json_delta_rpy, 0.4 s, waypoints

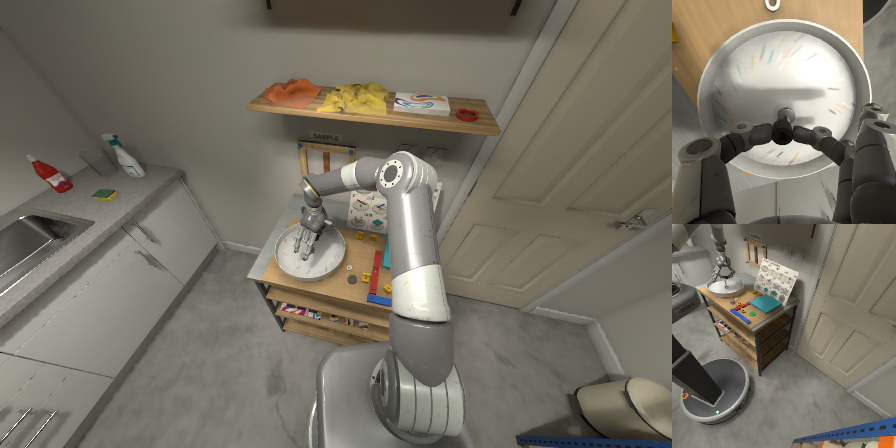R 651 183 974, -4 4 -100, -77 64 5, 21, tips 0 -25 157, 30 107 171, 0 19 160, -30 95 176. Base. Camera 19 150 1761, 67 -6 -74, -9 -100 0

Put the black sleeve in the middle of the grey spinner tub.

{"arm": {"position": {"x": 9.4, "y": 31.6, "z": -2.9}, "rotation": {"roll": -0.5, "pitch": 0.6, "yaw": -0.5}, "grip": 0.04, "thumb": {"thumb_x": 0.0, "thumb_y": 5.6, "thumb_z": -2.3}, "index": {"index_x": 0.0, "index_y": 0.5, "index_z": -1.0}, "middle": {"middle_x": 0.0, "middle_y": -9.0, "middle_z": -3.8}, "ring": {"ring_x": 0.0, "ring_y": -0.5, "ring_z": 0.3}}}
